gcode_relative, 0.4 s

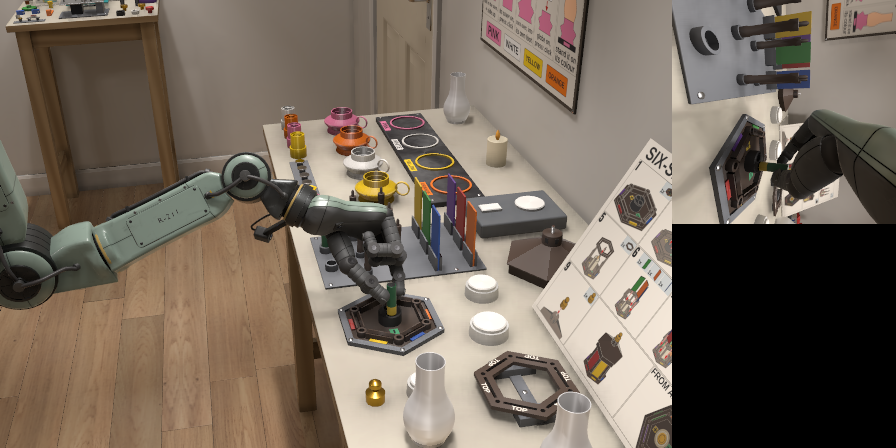R 610 -220 915, 12 -76 -64, 99 7 11, 1, tips 20 41 148, 22 69 150, 9 54 76, -13 51 68. Base. Camera 132 -1091 1556, 36 80 -47, 90 -43 -3

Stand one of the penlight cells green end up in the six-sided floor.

G91 G1 X0.5 Y-0.2 Z-4.9 A0.0 B0.0 C0.0 S0.0
